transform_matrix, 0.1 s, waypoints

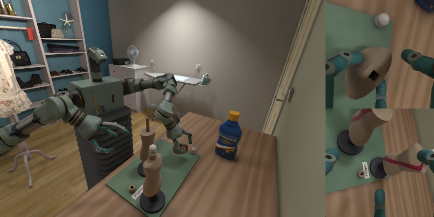R 508 -193 267, 47 58 -66, 86 -46 21, 103, tips 0 -74 147, 60 35 147, -31 18 147. L 621 150 114, 32 37 -87, 56 67 49, 61, tips 0 45 147, 32 -19 147, -30 -14 148. Base. Camera 990 -461 647, -60 69 -40, 75 66 3
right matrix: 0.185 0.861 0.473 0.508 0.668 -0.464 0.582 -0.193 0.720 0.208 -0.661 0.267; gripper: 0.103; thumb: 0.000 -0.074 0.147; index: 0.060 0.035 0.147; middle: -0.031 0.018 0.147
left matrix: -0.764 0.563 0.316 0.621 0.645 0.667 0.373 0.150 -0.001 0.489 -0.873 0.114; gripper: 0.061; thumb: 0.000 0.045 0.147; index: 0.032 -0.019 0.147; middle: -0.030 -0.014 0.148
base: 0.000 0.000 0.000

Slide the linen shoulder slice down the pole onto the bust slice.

right matrix: 0.184 0.862 0.473 0.509 0.678 -0.460 0.574 -0.192 0.712 0.215 -0.668 0.267; gripper: 0.104; middle: -0.030 0.018 0.146
left matrix: -0.669 0.649 0.362 0.617 0.743 0.584 0.327 0.143 0.000 0.488 -0.873 0.128; gripper: 0.046; index: 0.021 -0.017 0.145; middle: -0.021 -0.013 0.146
base: 0.000 -0.001 0.000
